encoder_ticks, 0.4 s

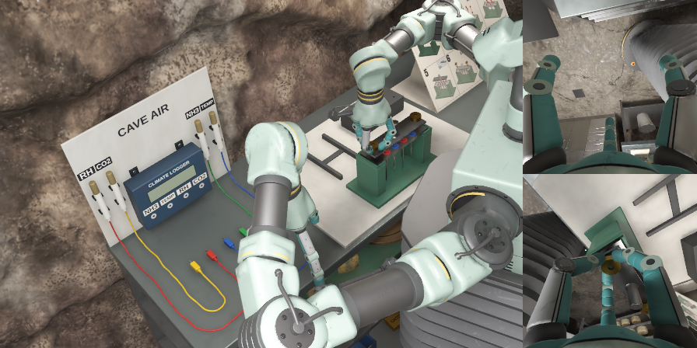R joints 89 48 -85 129 -127 115 -53, 386 -196 168, 0 0 -100, 10 -100 0, 20, tips 0 -16 145, 17 2 145, -20 7 146. L joints 122 64 -87 127 -109 135 -73, 324 301 345, 0 0 -100, 0 -100 0, 142, tips 0 82 147, 71 -41 147, -71 -41 147. Torso joints 427. Base. Camera -70 863 1159, 45 -59 -67, -86 -50 -14
3055,2589,1079,3511,607,3354,1448,20,0,-16,145,17,2,145,-20,7,146,3435,2779,1061,3494,806,3583,1222,142,0,82,147,71,-41,147,-71,-41,147,427,0,0,2048

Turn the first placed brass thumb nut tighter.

3009,2592,1141,3518,569,3408,1800,4,0,3,134,-18,2,124,13,-8,124,3436,2781,1064,3498,809,3584,1226,142,0,82,147,71,-41,147,-71,-41,147,427,0,0,2048
